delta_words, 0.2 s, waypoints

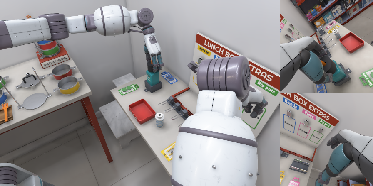R 248 476 357, 0 100 0, 92 0 38, 119, tips 21 -14 152, 30 130 154, 6 130 155. L 24 626 858, -1 100 0, -45 -1 89, 53, tips 21 -21 153, 30 -95 155, 6 -93 155. Base. Camera 1576, -5 70 71, 100 7 0

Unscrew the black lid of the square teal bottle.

R left 2 up 1 tipaway 0t500500500 L left 1 up 1 ccw 23 tipright 1 close 17t502479496i500516497m500505498 B500500500
